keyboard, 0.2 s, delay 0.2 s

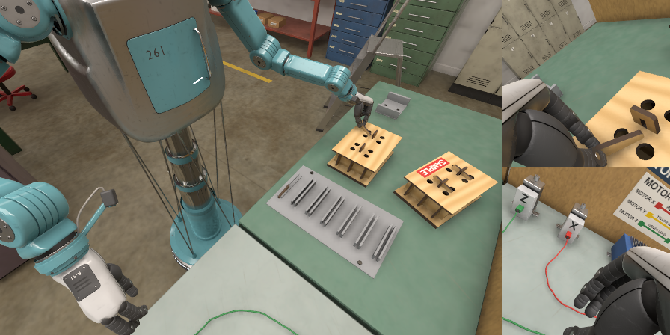R -215 470 112, 12 99 8, 56 0 -83, 23, tips 15 28 124, 21 65 126, 4 66 125. L 411 598 756, 17 96 -23, -89 5 -45, 0, tips 16 -38 125, 17 -55 126, 6 -44 67. Base. Camera 1587, -2 74 67, 100 2 0

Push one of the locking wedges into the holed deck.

L> d3 s2
